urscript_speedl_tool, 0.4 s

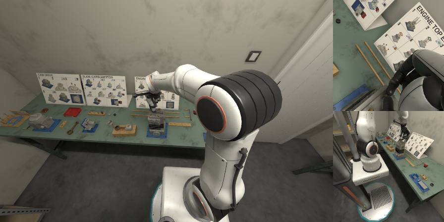R -101 602 523, 7 98 -21, -33 22 92, 0, tips 24 54 154, 26 77 156, 9 64 89, -15 61 80, -31 59 72. Base. Head 3 49. Camera 1634, 0 76 65, 100 0 0

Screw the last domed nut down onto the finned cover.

speedl(in_tool([0.000, -0.006, 0.004, -0.01, 0.23, 1.13]), a=5)
rq_move(255)
set_thumb([0.000, 0.000, 0.000])
set_index([0.000, 0.000, 0.000])
set_middle([0.000, 0.000, 0.000])
set_ring([0.000, 0.000, 0.000])
set_little([0.000, 0.000, 0.000])
set_base([0.000, 0.000, 0.000])
set_head([0.00, 0.00])
